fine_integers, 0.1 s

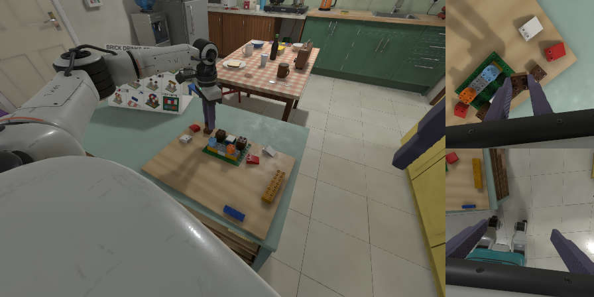R 363 -84 370, 0 0 -100, 0 -100 0, 128. L 514 458 92, 0 0 -100, 38 93 0, 31. Base. Head 41 45. Camera 131 53 513, 53 46 -71, 66 -75 0
36270,-8372,37022,-31411,-9,-7,12800,51392,45797,9157,6067,30804,58,3060,0,0,0,7198,7923

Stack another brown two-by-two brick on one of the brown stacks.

36281,-8361,36997,-31408,-2,-4,12800,52229,44403,9157,11724,29175,-57,1959,-9,-1,1,7194,7922
